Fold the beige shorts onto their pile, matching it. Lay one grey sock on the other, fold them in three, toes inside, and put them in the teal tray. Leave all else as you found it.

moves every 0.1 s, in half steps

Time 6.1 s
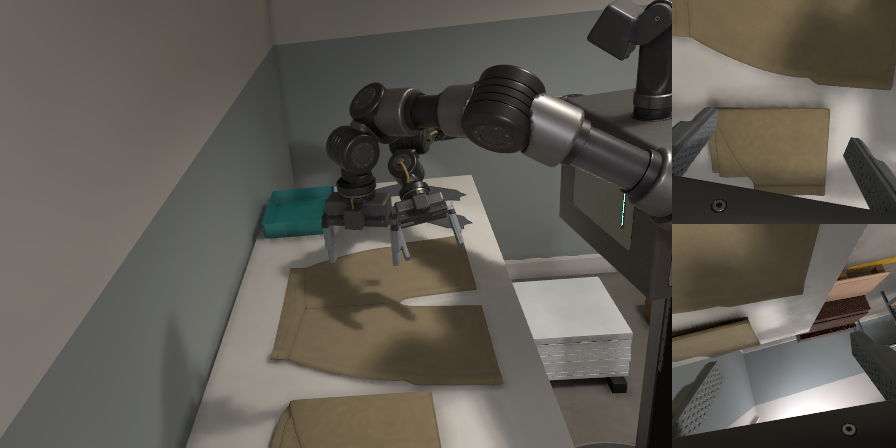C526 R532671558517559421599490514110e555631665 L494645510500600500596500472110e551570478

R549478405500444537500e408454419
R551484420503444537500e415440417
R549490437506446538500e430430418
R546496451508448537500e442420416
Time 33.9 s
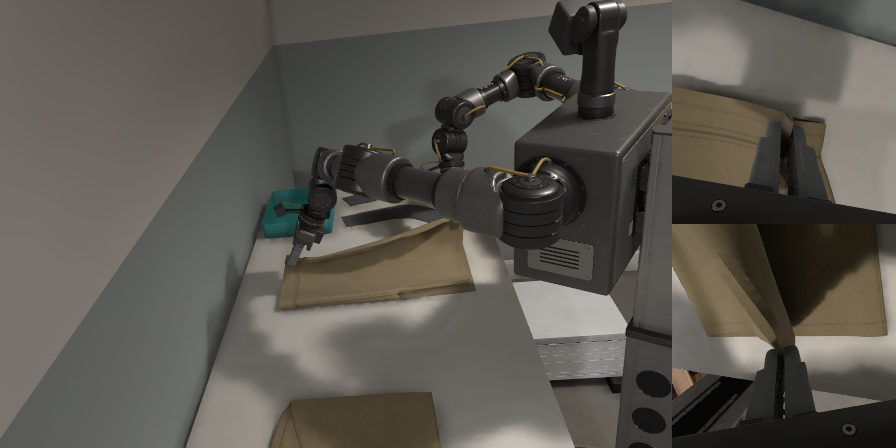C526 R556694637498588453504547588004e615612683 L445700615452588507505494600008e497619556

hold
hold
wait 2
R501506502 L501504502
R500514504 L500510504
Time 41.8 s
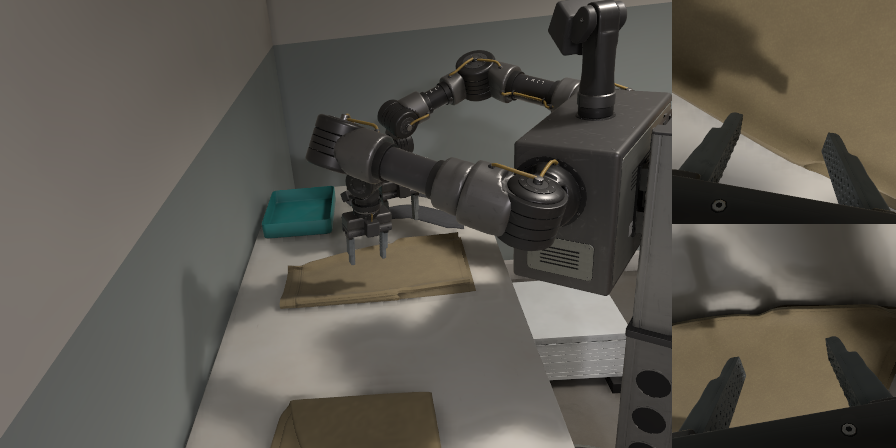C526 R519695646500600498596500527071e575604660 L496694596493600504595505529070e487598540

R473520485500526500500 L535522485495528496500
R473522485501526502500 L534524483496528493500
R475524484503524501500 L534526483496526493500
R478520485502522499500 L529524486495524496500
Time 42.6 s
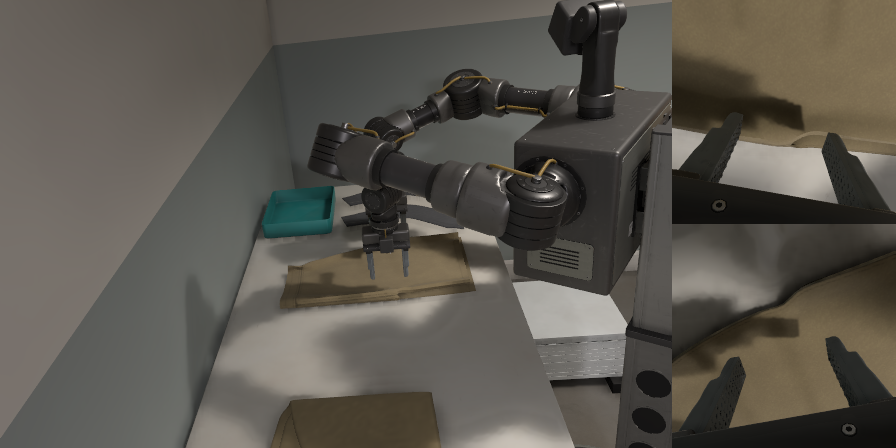C526 R510703641500600500600500496071e567612651 L507703591500600500600500496070e487602542

hold
hold
R500498500
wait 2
R500506500 L501506502
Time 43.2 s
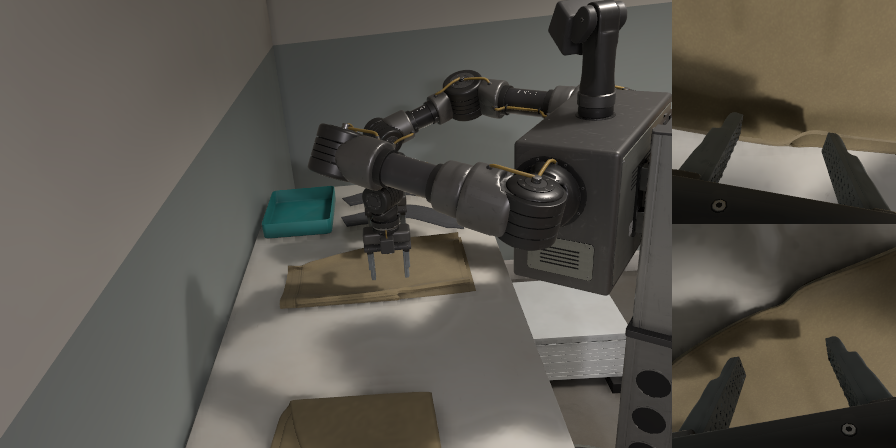C526 R510703641500600500600500495071e566612651 L508703590500600500600500496070e487603542

R500514500 L501514502
R500520500 L502520503
R500522500 L500522504
R500524500 L499522503500502500500
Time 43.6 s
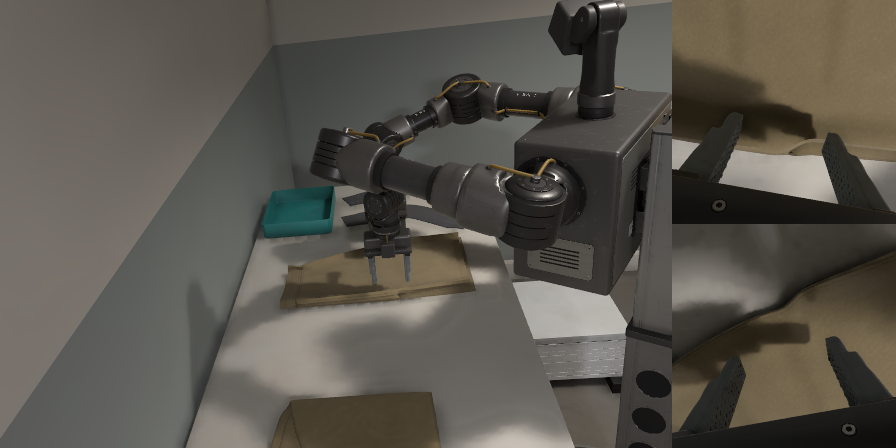C526 R510707641500600500600500495071e566615650 L508707591500600500600500496070e487606543

R500522500 L499522503
R500520500503498501500 L500520504
R500516500 L500516504
R502510499500500500500 L501510502
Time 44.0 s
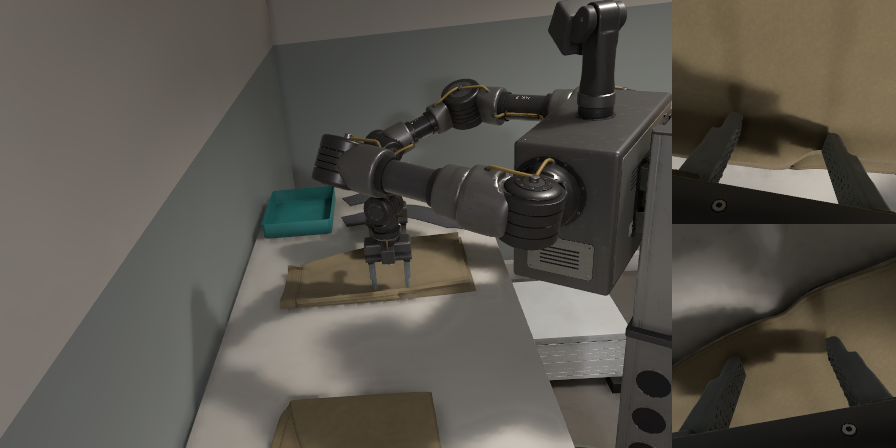C526 R510711641500600501600500496071e565618650 L508711592500600500600500495070e488609544

hold
R500500500
hold
hold
R500502500 L500502500
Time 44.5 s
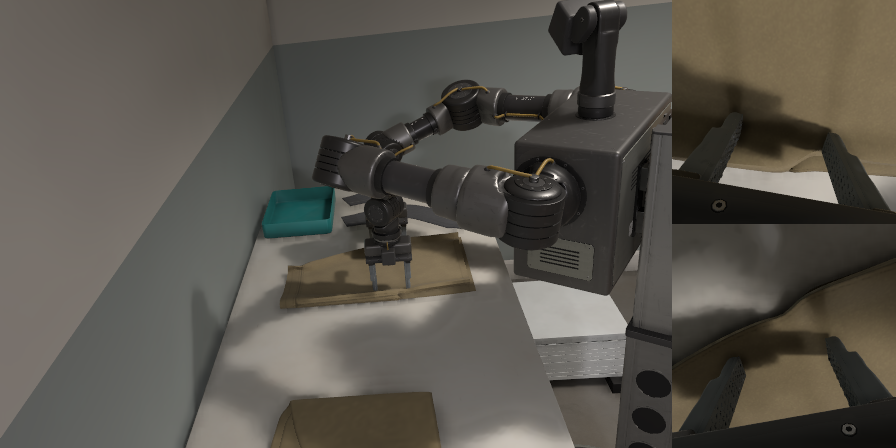C526 R510712641500600500600500496071e565618650 L508712592500600500600500495070e488609544

R500506500 L500506500
R500508500 L500508500
R500508500 L500508500
R500508500 L500508500
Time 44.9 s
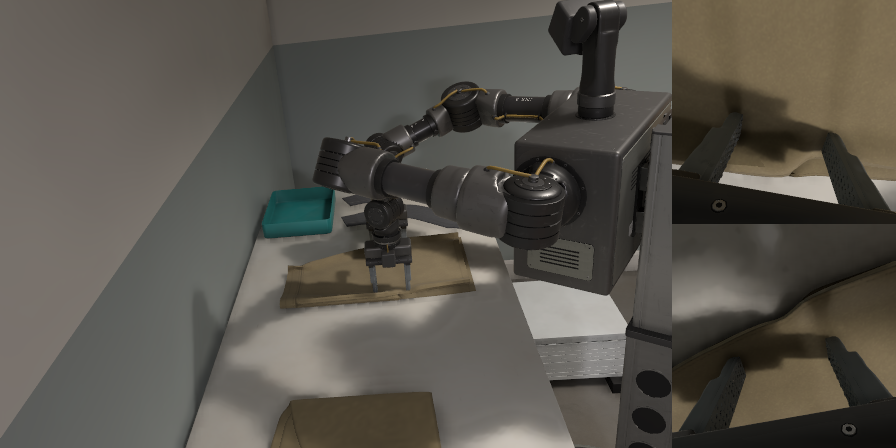C526 R510713641500600500600500496071e565619649 L508713592500600500600500495070e488610545

R500508500500500500497 L502508499
R500510500 L502508499
R502510499 L500508500
R502510499
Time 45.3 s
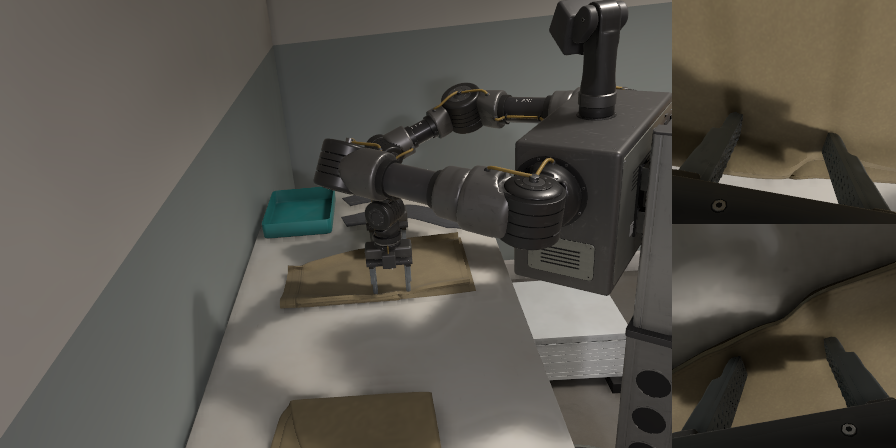C526 R510714641500600501600500496068e565620649 L508714592500600500600500495070e488611545

R500510500500500500495 L500508500500500500492
hold
hold
L499508498
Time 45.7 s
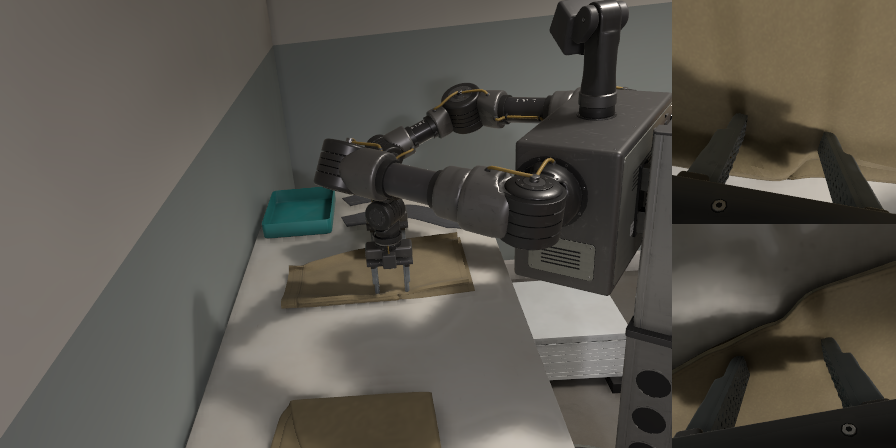C526 R510714641500600501600500496064e565620649 L508714592500600500600500495063e488611545

R500510500499500498494 L499510498499500498495
hold
R500510500500500500494 L499508498500500500494
hold
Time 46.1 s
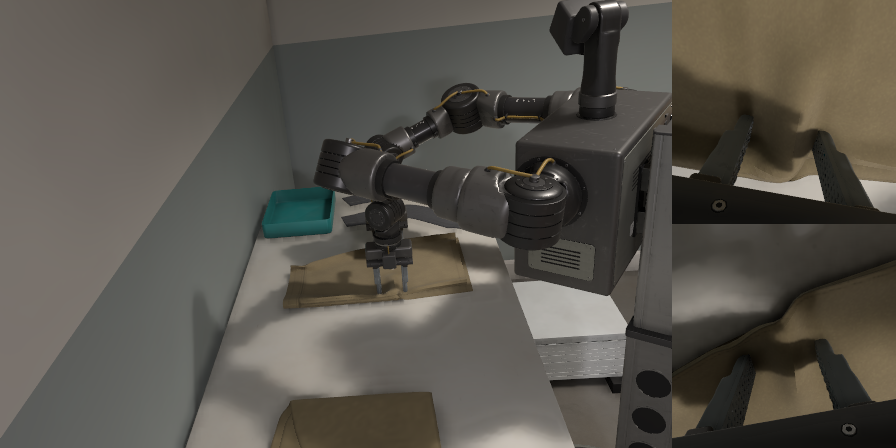C526 R510714641500600501600500496053e565620649 L508714592500600501600500495053e488611545

R501510502500500500493 L498510501499500498494
hold
R501510502499500498495 L499508498500500500494
hold
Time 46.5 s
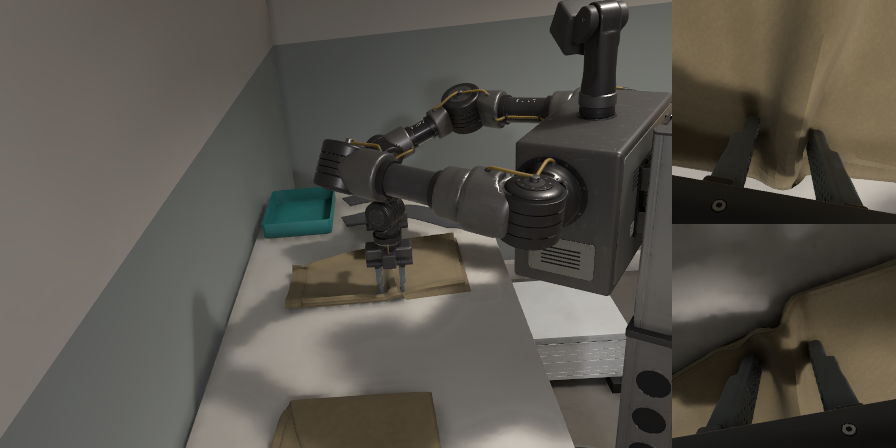C526 R510714641500600501600500496042e565620649 L508714592500600501600500495042e487611545

R501510502500500500493 L500510500499500498494
hold
R501510502500500500495 L500508500498500501494
hold
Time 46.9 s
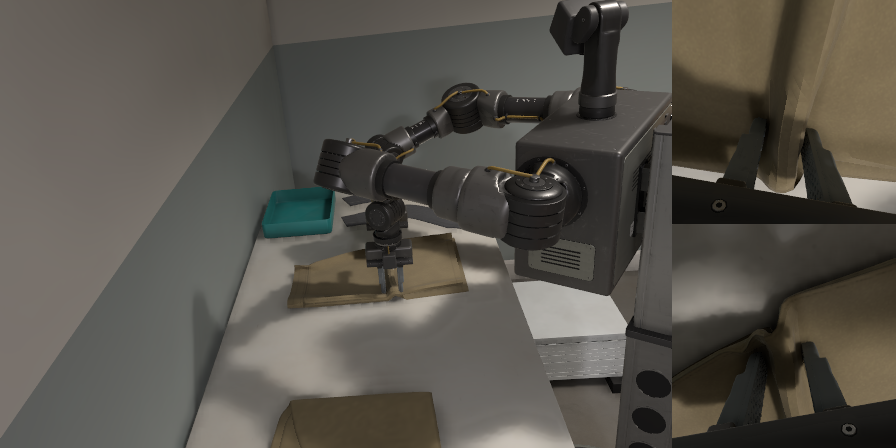C526 R510714641499600501600501496032e565620649 L508714592500600500600500495031e488611545

R501510502499500498493 L497510499499500498493
hold
R500510500500500500494 L497510499500500500495
hold
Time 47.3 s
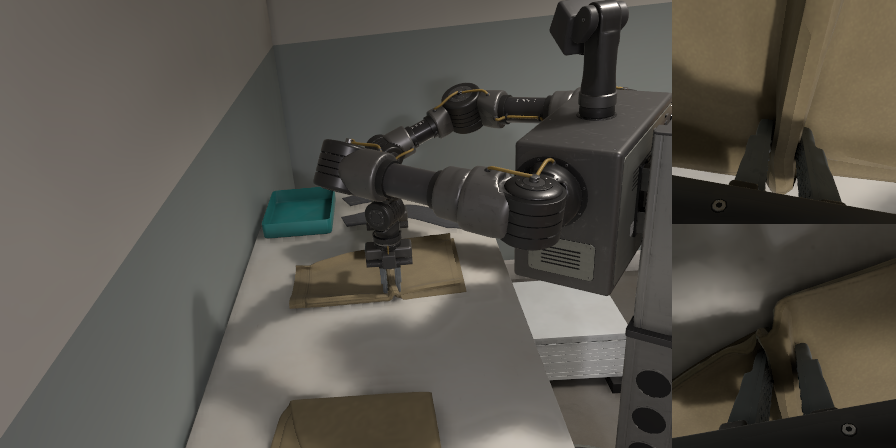C526 R510714641500600501600500496021e565620649 L508714592500600500600500495021e488611545

R500510500500500500493 L500508500500500500493
hold
R498510501499500498493 L499510498499500498495
hold
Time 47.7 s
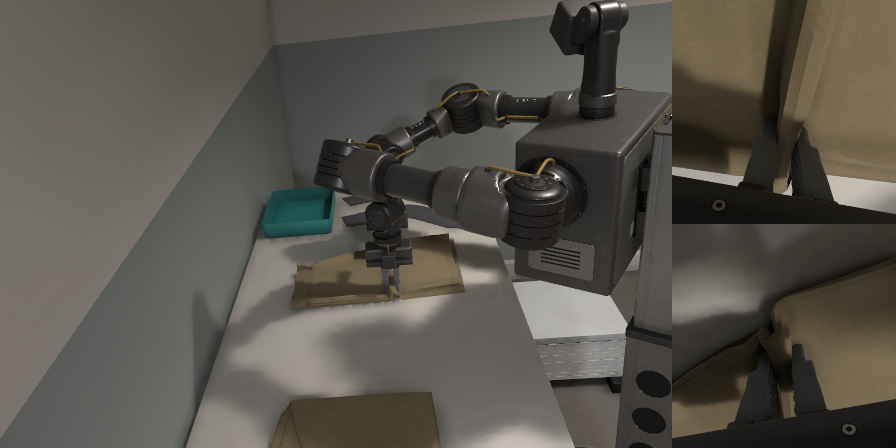C526 R510714641500600500600500496014e565620649 L508714592500600501600500495013e487611545

L499510498497500499493
hold
R501510502500500500493 L499510498500500500494
L499510498500500500494
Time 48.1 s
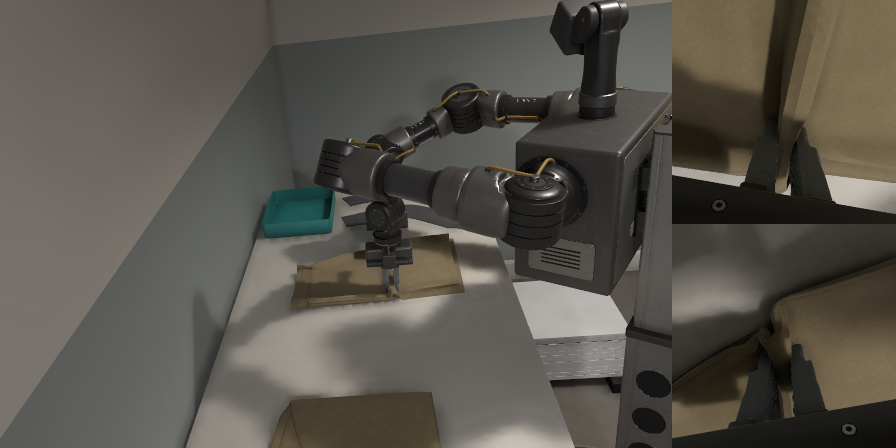C526 R510714641500600500600500496013e565620649 L508714592500600501600500495012e488611545

L499510498499500498494
hold
hold
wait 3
R500502500 L499500498
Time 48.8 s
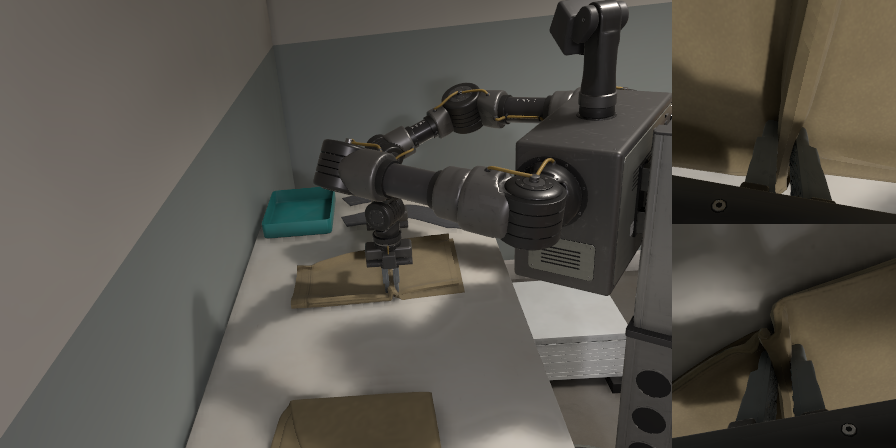C526 R510714641500600500600500496013e565620649 L508714592500600500600500495011e487611545

R500490500 L499490498
R499476503 L499476498500500500495
R501464502 L500462500500500500495
R502458499 L502456499500500500495
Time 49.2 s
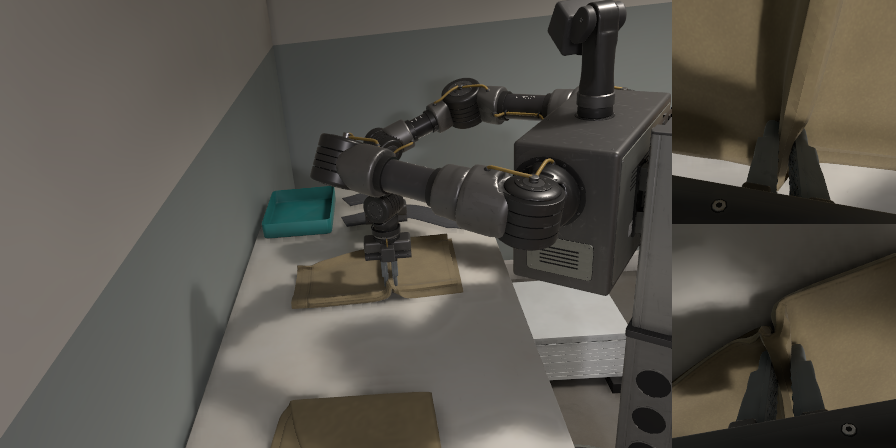C526 R510708641500600500600500496012e566617650 L508708592500600500600500495010e487608544

R502456499 L501458497
R498458501 L499458498
R499460503e501464497 L499458498
R501460502e503454498 L499458498498500501500
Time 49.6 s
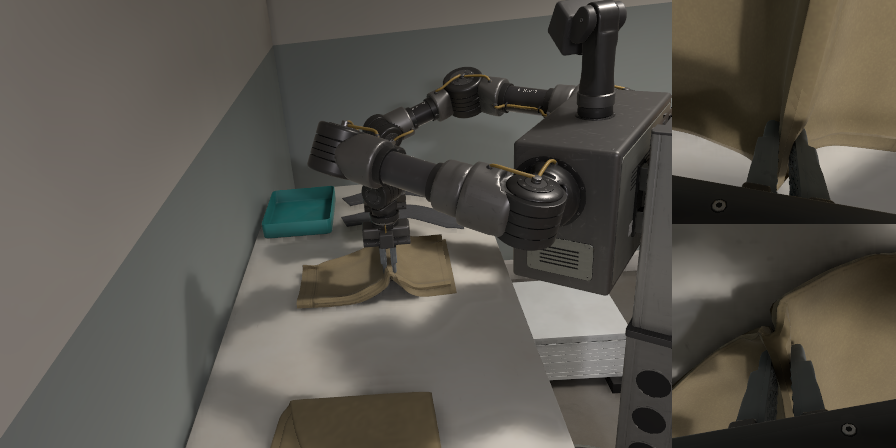C526 R510699641500600500600500496012e566610651 L507699592500600500600500495010e487601542

R503458501 L502460499
R501456502 L502458499
R501458502 L499458498
R500460500e501468495 L501460497
